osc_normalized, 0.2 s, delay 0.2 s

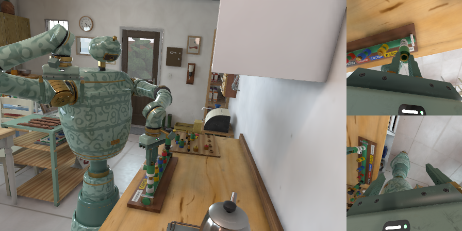R 252 -331 442, 0 0 -100, -50 -87 0, 110. L 488 -101 197, 0 0 -100, -5 -100 0, 22. Base. Camera 999 -735 619, -53 80 -26, 82 57 8

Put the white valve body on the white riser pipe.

[0.000, 0.000, 0.000, 0.000, 0.000, 0.000, -1.00, -0.002, 0.001, -0.006, 0.000, 0.000, 0.000, 1.00, 0.000, 0.000, 0.000]
